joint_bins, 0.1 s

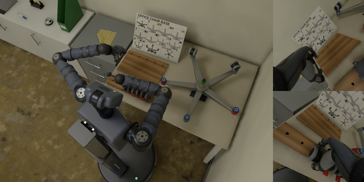R joints 81 -12 -94 97 -124 92 -82, 359 191 844, -20 -4 -98, 96 19 -21, 61, tips 15 9 124, 24 84 126, 6 85 125, -10 40 66, -21 39 59. L joints 109 80 -95 129 73 -73 49, 461 310 992, 0 0 -100, -100 4 0, 28, tips 16 -17 107, 16 -77 107, 6 -43 74, -10 -40 66, -21 -39 60. Torso joints 618. Base. Camera -111 -508 2300, 29 37 -88, 65 -76 -11

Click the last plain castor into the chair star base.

128 128 128 128 128 128 128 161 128 128 128 128 128 128 128 128 128 128 128 128 128 128 128 128 128 128 128 128 128 128 74 128 128 128 128 128 128 128 128 128 128 128 128 128 128 128 128 128 128 128
